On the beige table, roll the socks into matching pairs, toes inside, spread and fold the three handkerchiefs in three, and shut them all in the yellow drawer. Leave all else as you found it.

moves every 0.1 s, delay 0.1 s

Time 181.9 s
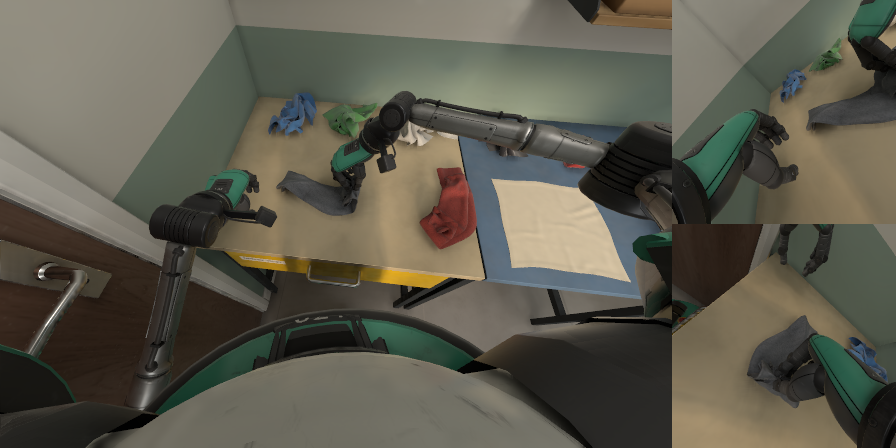C562 R513616340517599498402517512003t515533626i520551626m504552625r487547622l473549609e597551296 L453608323499597526502526404041t515481624i521425625m504425625r487425622l472423609e434599211 E492557

R486497502498502488500
R482497503498503485500 L499500500
R483498503498504485500
R484499503499503485500e465492519
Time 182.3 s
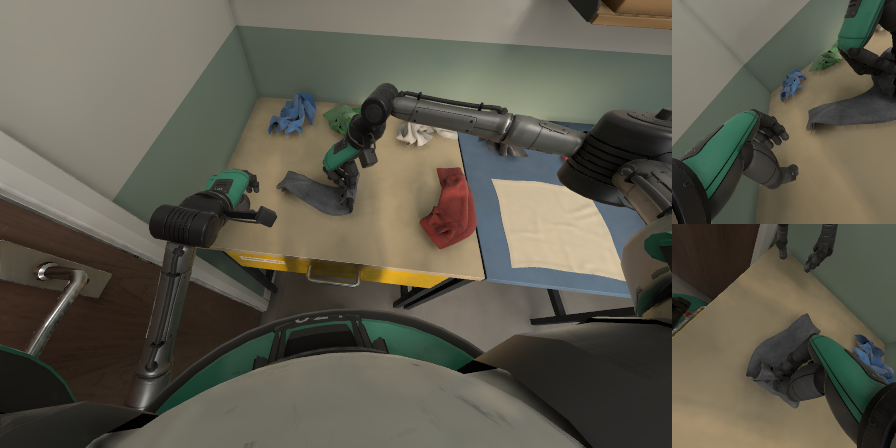C562 R509615341529595495405530513003t515533626i520551626m504552625r487547622l473549609e590550302 L453608323499597526502526404041t515481624i521425625m504425625r487425622l472423609e434599210 E492557

R485500503498503485500
R485501504498503486500
R484503504498503487500
R484506504498503487500
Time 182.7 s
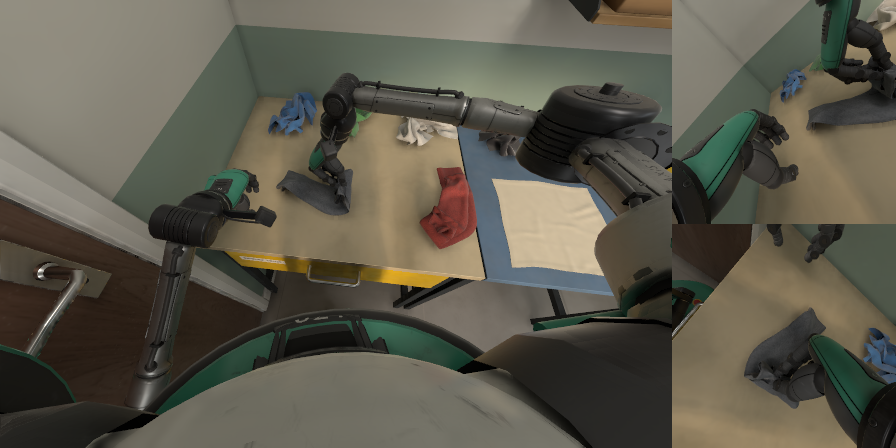C562 R503615342548587490414549517003t515533626i520551626m504551625r487547622l473549609e575547308 L453608323499597526502526404041t515481624i521425625m504425625r487425622l472423609e434599210 E492557

R485507504497503487500
R488508503497503487500
R490509503498503487500
R493511502498503489500
